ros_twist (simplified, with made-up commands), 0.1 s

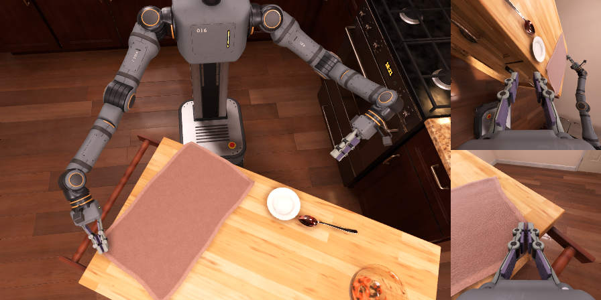R 811 -414 935, 81 28 -52, 30 -95 -5, 4. L 599 388 1016, 47 -67 -57, 2 -64 77, 30. Camera 1002 -78 1948, -44 8 -90, 11 99 3

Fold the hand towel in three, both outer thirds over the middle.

right_twist: {linear: {x: 0.000, y: 0.000, z: 0.000}, angular: {x: 0.00, y: 0.00, z: 0.00}}
right_gripper: {position: 0.000}
left_twist: {linear: {x: 0.000, y: 0.000, z: 0.000}, angular: {x: 0.00, y: 0.00, z: 0.00}}
left_gripper: {position: 0.030}
